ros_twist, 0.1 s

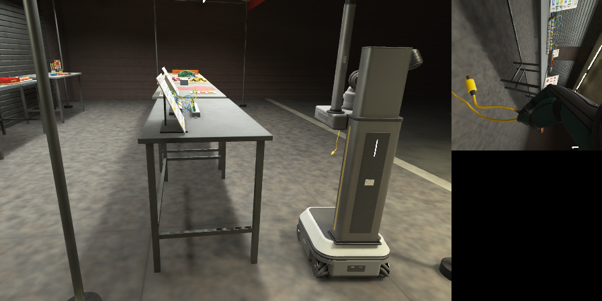R 424 -93 914, 69 -18 -71, 25 97 0, 0, tips 13 36 104, 15 44 106, 5 38 52. Base. Camera -1552 776 1203, 95 -3 -31, -3 -100 2

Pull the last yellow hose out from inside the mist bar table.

twist: {linear: {x: -0.002, y: -0.003, z: 0.001}, angular: {x: 0.00, y: 0.00, z: 0.00}}
gripper: {position: 0.000}
thumb: {thumb_x: 0.000, thumb_y: 0.000, thumb_z: 0.000}
index: {index_x: 0.000, index_y: 0.000, index_z: 0.000}
middle: {middle_x: 0.000, middle_y: 0.000, middle_z: 0.000}
cmd_vel: {linear: {x: 0.028, y: -0.003}, angular: {z: 0.03}}
